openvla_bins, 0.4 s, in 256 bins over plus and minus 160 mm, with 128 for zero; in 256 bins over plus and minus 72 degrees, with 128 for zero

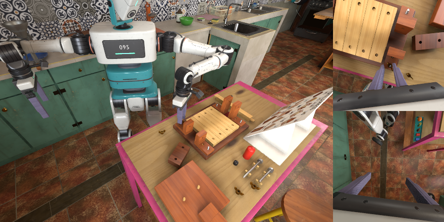R -582 -22 757, -1 73 68, 50 59 -63, 128. L 79 43 837, 2 74 67, -47 60 -65, 30. Base. Camera 678, 1 -73 -68

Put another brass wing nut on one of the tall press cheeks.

128 128 128 128 128 128 255 127 117 119 128 127 127 68 128 128 128
